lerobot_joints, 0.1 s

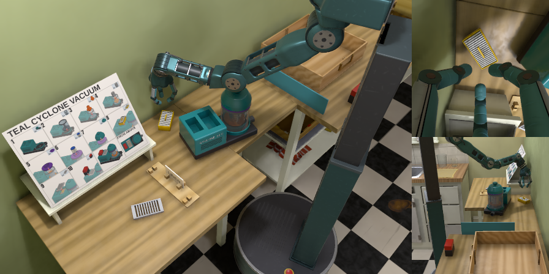R joints -12 42 55 -32 -73 -124, 642 58 999, 0 0 -100, -75 66 0, 30, tips 0 -23 153, 20 11 153, -20 12 153. Torso joints 827. Base. Camera -47 1025 2096, 30 -59 -75, -89 -45 0
{"j1.pos": -11.5, "j2.pos": 42.0, "j3.pos": 55.2, "j4.pos": -32.1, "j5.pos": -73.0, "j6.pos": -124.4, "grip.pos": 20, "thumb_x.pos": 0.0, "thumb_y.pos": -23.3, "thumb_z.pos": 152.8, "index_x.pos": 19.9, "index_y.pos": 11.5, "index_z.pos": 152.7, "middle_x.pos": -20.0, "middle_y.pos": 11.6, "middle_z.pos": 152.8, "t1.pos": 827.1, "forward.pos": 0.0, "left.pos": 0.0, "turn_left.pos": 0.0}

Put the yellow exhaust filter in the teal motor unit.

{"j1.pos": -11.5, "j2.pos": 42.1, "j3.pos": 55.9, "j4.pos": -32.0, "j5.pos": -73.7, "j6.pos": -124.8, "grip.pos": 20, "thumb_x.pos": 0.0, "thumb_y.pos": -22.9, "thumb_z.pos": 153.0, "index_x.pos": 20.2, "index_y.pos": 11.6, "index_z.pos": 152.8, "middle_x.pos": -20.3, "middle_y.pos": 11.7, "middle_z.pos": 152.9, "t1.pos": 800.8, "forward.pos": 0.0, "left.pos": 0.0, "turn_left.pos": 0.0}
